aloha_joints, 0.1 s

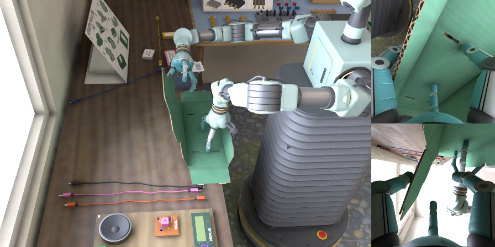R joints 61 37 -53 73 -77 78 20, 594 -99 945, 6 94 -35, -92 19 34, 80, tips 0 -48 147, 42 24 146, -41 24 147. L joints 105 16 -127 104 113 -64 -20, 472 74 815, 4 0 -100, 48 88 2, 114, tips 0 66 146, 51 -29 147, -61 -34 146. Torso joints 305. Base. Camera 691 1113 1892, -7 -72 -69, -100 7 3
[1.840, 0.285, -2.225, 1.807, 1.981, -1.118, -0.352, 0.80, 0.000, 0.066, 0.146, 0.051, -0.029, 0.147, -0.061, -0.034, 0.146, 1.067, 0.644, -0.933, 1.272, -1.337, 1.357, 0.349, 0.56, 0.000, -0.048, 0.147, 0.042, 0.024, 0.146, -0.041, 0.024, 0.147, 0.305, 0.000, 0.000, 0.000]

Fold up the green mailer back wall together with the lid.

[1.811, 0.286, -2.224, 1.781, 2.007, -1.123, -0.394, 0.70, 0.000, 0.062, 0.146, 0.052, -0.031, 0.147, -0.054, -0.031, 0.147, 1.027, 0.654, -0.949, 1.326, -1.352, 1.392, 0.137, 0.55, 0.000, -0.045, 0.147, 0.042, 0.024, 0.147, -0.042, 0.024, 0.147, 0.305, 0.000, 0.000, 0.000]
